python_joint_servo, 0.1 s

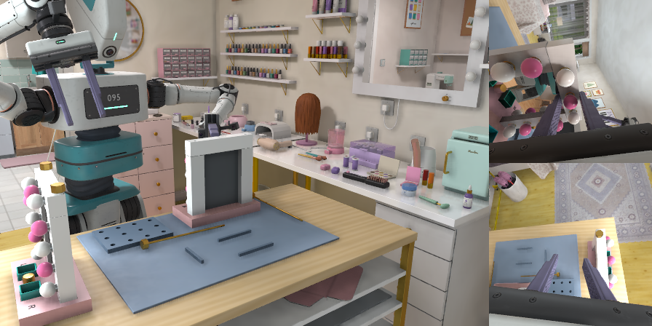R joints 133 53 -101 87 -80 94 -118, 539 -330 366, 44 0 -90, -43 -88 -21, 55. L joints 83 70 -105 132 -48 -26 -146, 502 98 229, 73 -68 0, 0 0 100, 40. Torso joints 364. Base. Camera 1338 -791 503, -61 75 -27, 78 63 1
right.servo_j([2.325, 0.924, -1.762, 1.513, -1.395, 1.632, -2.066])
right.gripper.move(0.055)
left.servo_j([1.444, 1.229, -1.829, 2.312, -0.843, -0.446, -2.544])
left.gripper.move(0.040)
torso.move(0.364)
base.move(0.000, 0.000, 0.000)

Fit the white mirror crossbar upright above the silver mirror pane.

right.servo_j([2.325, 0.923, -1.762, 1.513, -1.396, 1.633, -2.066])
left.servo_j([1.444, 1.229, -1.829, 2.311, -0.844, -0.446, -2.545])
left.gripper.move(0.055)
